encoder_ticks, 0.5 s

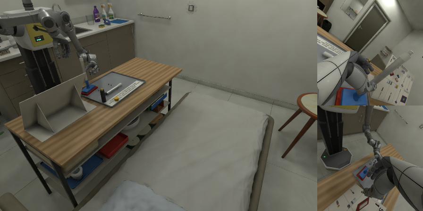R joints 89 64 -70 111 118 -77 -45, 567 -170 1177, 9 -25 -96, -33 91 -26, 36, tips 14 25 134, 25 76 136, 6 77 136, -11 78 131. L joints 0 18 -30 120 28 -29 73, 545 21 979, 17 -97 -19, -99 -17 0, 35, tips 14 -25 134, 26 -76 135, 7 -76 135, -11 -45 66. Torso joints 811. Base. Camera 1727 -875 1630, -41 70 -58, 86 51 0
3057,2772,1253,3308,3396,1173,1533,36,14,25,134,25,76,136,6,77,136,-11,78,131,2050,2251,1704,3413,2362,1718,2874,35,14,-25,134,26,-76,135,7,-76,135,-11,-45,66,811,0,0,2048

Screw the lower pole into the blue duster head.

3079,2628,1276,3252,3434,1063,1280,36,15,25,134,25,76,136,6,76,135,-11,78,131,2016,2180,1682,3357,2109,1582,2886,12,17,-36,134,26,-63,135,7,-64,135,-11,-43,71,811,0,0,2048
